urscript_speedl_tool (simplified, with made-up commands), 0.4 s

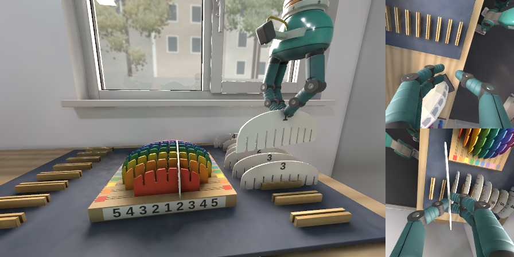R 177 15 264, -2 100 5, -36 -6 93, 0, tips 0 -8 145, 12 7 146, -12 7 146. L -437 -38 147, -1 100 6, 25 6 -97, 20, tips 0 19 145, 12 -18 147, -12 -18 147. Base. Head 12 12. Camera 221, 0 21 98, 100 0 0

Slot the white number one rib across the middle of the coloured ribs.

right: speedl(in_tool([0.095, 0.075, 0.000, -0.02, 0.03, -0.72]), a=5)
right: rq_move(255)
right: set_thumb([0.000, 0.000, 0.000])
right: set_index([0.000, 0.000, 0.000])
right: set_middle([0.000, 0.000, 0.000])
left: speedl(in_tool([0.000, 0.000, 0.000, 0.00, 0.00, 0.00]), a=5)
left: rq_move(214)
left: set_thumb([0.000, 0.000, 0.000])
left: set_index([0.000, 0.000, 0.000])
left: set_middle([0.000, 0.000, 0.000])
set_base([0.000, 0.000, 0.000])
set_head([0.00, 0.00])
